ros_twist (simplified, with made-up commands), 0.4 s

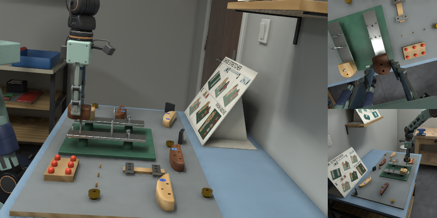R 573 -207 945, 0 0 -100, 37 -93 0, 54. Base. Camera 1092 -1145 1229, -26 93 -25, 95 30 10

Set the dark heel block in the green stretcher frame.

twist: {linear: {x: 0.001, y: 0.000, z: -0.025}, angular: {x: 0.00, y: 0.00, z: 0.00}}
gripper: {position: 0.043}
cmd_vel: {linear: {x: 0.000, y: 0.000}, angular: {z: 0.000}}
